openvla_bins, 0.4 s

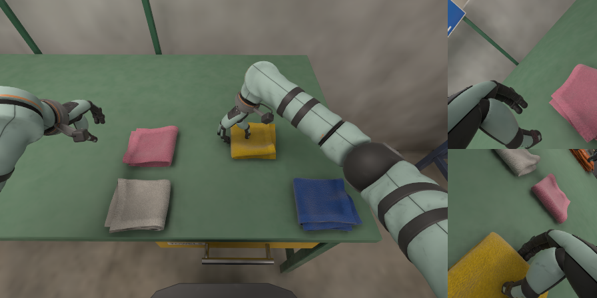R 39 -33 649, 26 58 77, -96 16 21, 46, tips 12 10 104, 18 68 106, 4 69 105. L -307 -48 525, 0 48 88, 0 88 -48, 39, tips 13 -14 104, 18 -65 105, 4 -65 105. Base. Head 0 45. Camera 1342, 0 -60 -80

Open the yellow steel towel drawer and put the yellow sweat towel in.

129 128 128 128 128 128 119 128 132 128 128 124 128 128 124 128 128 128 128 128 128 128 123 128 128 128 128 128 128 128 128 128 128 128 128 128 128
